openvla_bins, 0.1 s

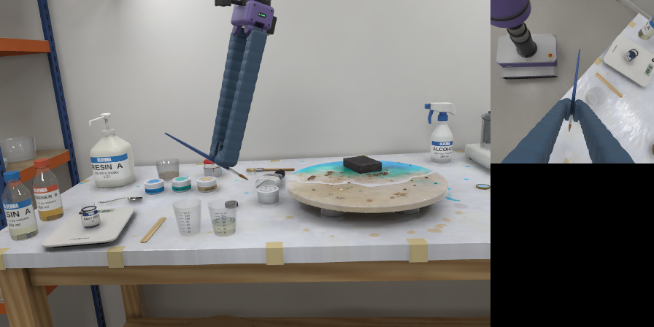R -45 -21 864, -21 97 16, -48 -24 84, 4. Camera 382, -7 -97 -24

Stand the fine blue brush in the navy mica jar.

108 124 131 127 133 138 6
